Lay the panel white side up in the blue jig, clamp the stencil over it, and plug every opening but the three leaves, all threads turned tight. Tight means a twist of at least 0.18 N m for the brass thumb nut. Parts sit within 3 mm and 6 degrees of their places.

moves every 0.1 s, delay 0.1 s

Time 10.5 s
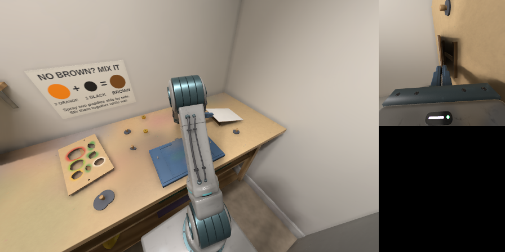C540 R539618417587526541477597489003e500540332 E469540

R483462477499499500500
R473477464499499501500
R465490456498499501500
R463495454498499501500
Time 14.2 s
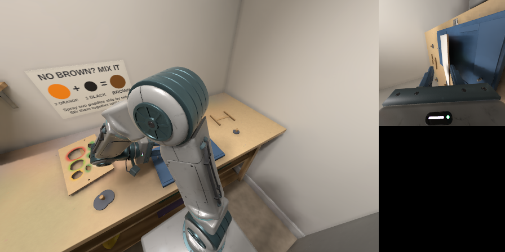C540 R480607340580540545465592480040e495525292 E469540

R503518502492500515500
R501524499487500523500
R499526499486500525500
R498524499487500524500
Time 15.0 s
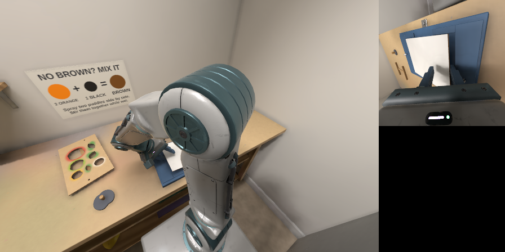C540 R479623340552581528430559460040e507522284 E469540

R492483495
R494469497
R497467498
R498475499
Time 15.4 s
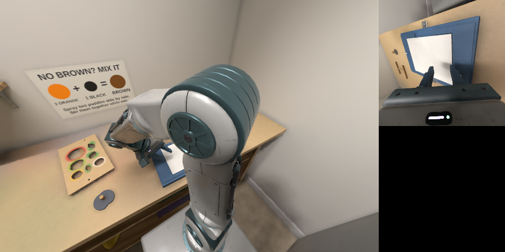C540 R477619338551581528429558460040e509522281 E469540

R499487500
R500496500
hold
hold
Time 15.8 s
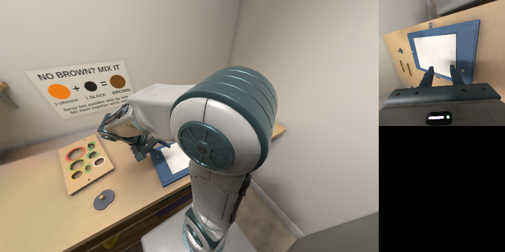C540 R476610338551581528429558460040e512521279 E469540

R488501500500505502500
R474503500501510505500
R456506501502516508500
R444507500502521510497
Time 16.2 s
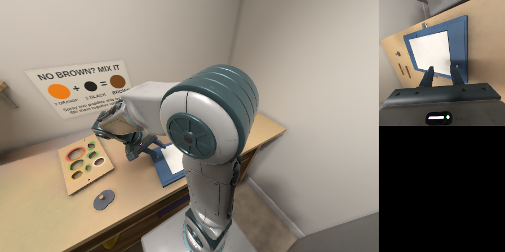C540 R468611338550583523423555468040e508522282 E469540

R437508500502523511500
R436508500502523512500
R436508500502523512500
R435508500502523512500
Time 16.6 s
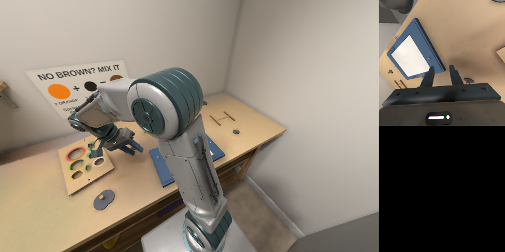C540 R441614338542590511409542499037e493526296 E469540

R435507500503524512500
R435507501503524512497e467521521
R435507502502523512500
R435507502502523512500
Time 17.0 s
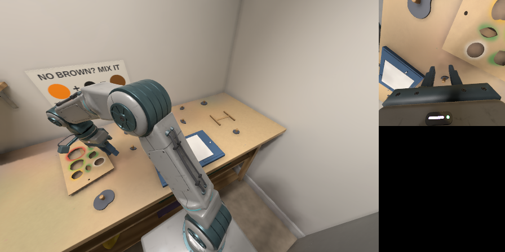C540 R417617338531595503409529529034e477534305 E469540

R434507501503524512500
R434507502503524512500
R435507503503524512500
R437506503502523512500
